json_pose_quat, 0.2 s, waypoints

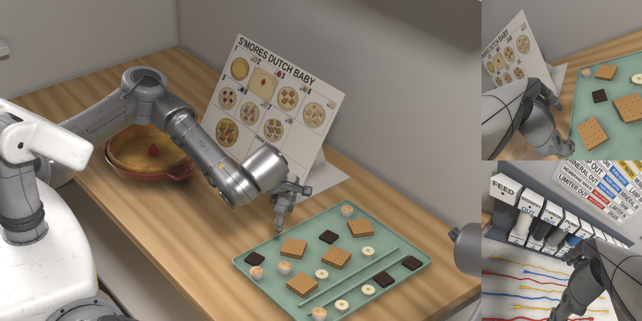R 714 -410 237, 0 0 -100, 97 -26 0, 104, tips 9 -10 133, 25 112 135, 7 113 135, -11 113 131. L 639 179 88, -1 1 -100, -74 -68 0, 38, tips 12 -13 134, 16 -88 136, 7 -47 81, -11 -44 71. Base. Camera -81 -942 1163, 39 72 -57, 87 -48 -1
{"right": {"position": [0.714, -0.410, 0.237], "rotation": [0.002, -0.793, -0.609, 0.001], "gripper": 0.104, "thumb": [0.009, -0.010, 0.133], "index": [0.025, 0.112, 0.135], "middle": [0.007, 0.113, 0.135], "ring": [-0.011, 0.113, 0.131]}, "left": {"position": [0.639, 0.179, 0.088], "rotation": [0.002, -0.915, 0.403, 0.004], "gripper": 0.038, "thumb": [0.012, -0.013, 0.134], "index": [0.016, -0.088, 0.136], "middle": [0.007, -0.047, 0.081], "ring": [-0.011, -0.044, 0.071]}, "base": [0.000, 0.000, 0.000]}

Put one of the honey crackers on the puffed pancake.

{"right": {"rotation": [0.002, -0.793, -0.609, 0.000]}, "left": {"position": [0.645, 0.154, 0.065], "rotation": [0.001, -0.914, 0.406, 0.001], "thumb": [0.013, -0.014, 0.134]}}
